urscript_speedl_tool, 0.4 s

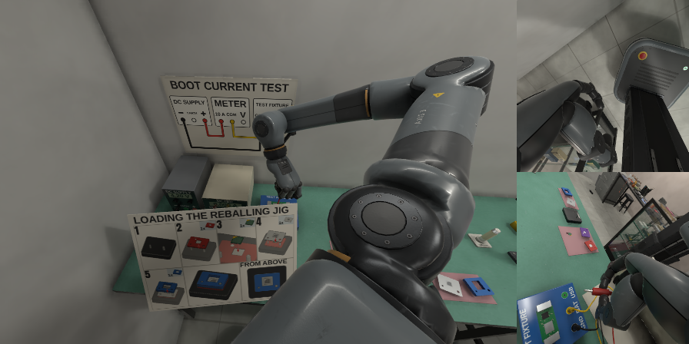R 84 473 384, -7 99 7, 53 10 -85, 0, tips 16 34 107, 25 56 109, 6 45 64, -14 42 57. L -200 721 -197, 92 39 -4, 38 -85 36, 29, tips 17 -15 108, 27 -77 109, 6 -44 75, -13 -40 67. Base. Head -43 45. Camera 1445, 0 70 71, 100 0 0

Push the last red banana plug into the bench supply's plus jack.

speedl(in_tool([-0.199, -0.117, 0.012, -0.02, -0.14, -0.31]), a=5) # right
rq_move(255) # right
set_thumb([-0.001, -0.008, 0.004]) # right
set_index([0.000, 0.008, 0.006]) # right
set_middle([0.000, 0.000, 0.004]) # right
set_ring([0.000, 0.000, 0.003]) # right
speedl(in_tool([0.000, 0.000, 0.000, 0.00, 0.00, 0.00]), a=5) # left
rq_move(178) # left
set_thumb([0.000, 0.000, 0.000]) # left
set_index([0.000, 0.000, 0.000]) # left
set_middle([0.000, 0.000, 0.000]) # left
set_ring([0.000, 0.000, 0.000]) # left
set_base([0.000, 0.000, 0.000])
set_head([0.00, 0.00])
